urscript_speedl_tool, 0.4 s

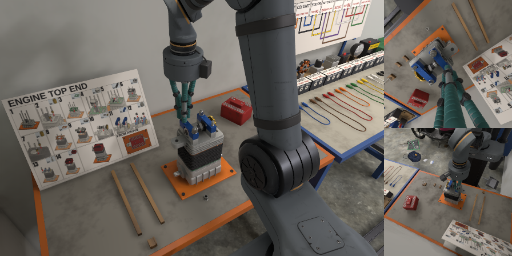R -16 444 581, 1 100 0, -80 0 -60, 11. Base. Camera 684, 1 65 76, 100 -2 0

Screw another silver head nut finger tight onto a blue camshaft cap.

speedl(in_tool([0.000, 0.001, 0.000, 0.00, 0.00, -0.01]), a=5)
rq_move(208)
set_base([0.000, 0.000, 0.000])
